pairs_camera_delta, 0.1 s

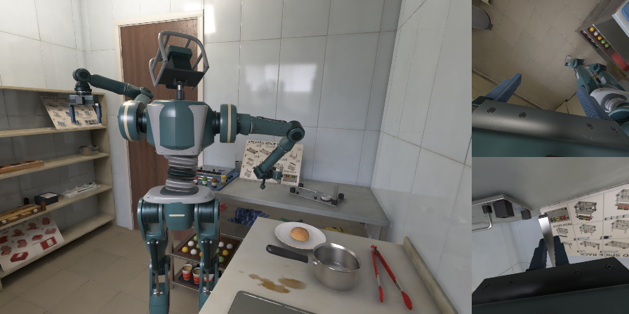R 272 114 1439, 66 14 74, -73 -12 67, 15. L -727 -178 1130, -3 98 22, 100 1 8, 110. Base. Camera 519, 3 -98 -22

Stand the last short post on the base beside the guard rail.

R: position x=+39 y=+1 z=-24 rotation rx=+7.4 ry=+1.7 rz=-4.3 grip=-15 | base forward=+0 left=+0 turn_left=+0.0
